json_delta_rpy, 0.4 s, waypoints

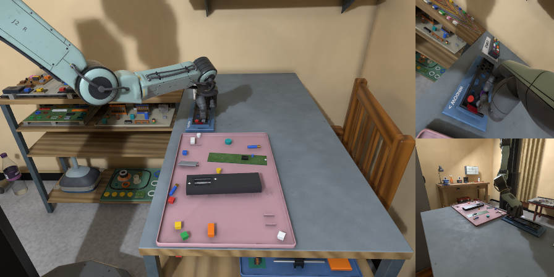R 628 351 835, 0 2 -100, 32 95 2, 1, tips 22 41 129, 24 69 131, 8 53 83, -14 49 74. Camera 433 -659 1359, 17 84 -52, 98 -22 -3

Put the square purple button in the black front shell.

{"arm": {"position": {"x": 0.7, "y": -0.4, "z": -0.2}, "rotation": {"roll": -0.4, "pitch": 1.6, "yaw": -0.5}, "grip": 0.00, "thumb": {"thumb_x": 0.3, "thumb_y": 3.6, "thumb_z": -1.2}, "index": {"index_x": 0.8, "index_y": -2.5, "index_z": -1.8}, "middle": {"middle_x": 0.0, "middle_y": -0.5, "middle_z": 0.7}, "ring": {"ring_x": 0.0, "ring_y": -0.3, "ring_z": 0.2}}}
